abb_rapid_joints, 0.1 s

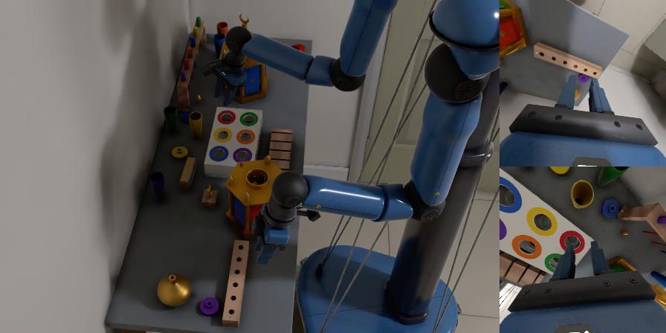R joints 31 1 100 3 -89 117, 443 -415 127, 22 -6 -97, 53 -83 17, 31. L joints -1 -7 120 0 -99 -3, 431 214 187, 24 0 -97, 6 100 2, 27. Torso joints 815. Base. Camera 592 1054 1404, -11 -67 -73, -99 16 0
T_ROB_R: MoveAbsJ [30.5,1.5,100.0,3.2,-88.8,116.7], vmax, fine, tool0;
T_ROB_R: g_MoveTo 31.4;
T_ROB_L: MoveAbsJ [-0.5,-7.5,120.3,-0.3,-98.7,-2.8], vmax, fine, tool0;
T_ROB_L: g_MoveTo 27.2;
Set_torso [815.4];
Set_base [0.0,0.0,0.0];

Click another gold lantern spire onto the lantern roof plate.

T_ROB_R: MoveAbsJ [33.2,3.6,96.2,3.8,-87.0,123.2], vmax, fine, tool0;
Set_base [0.1,0.0,0.0];
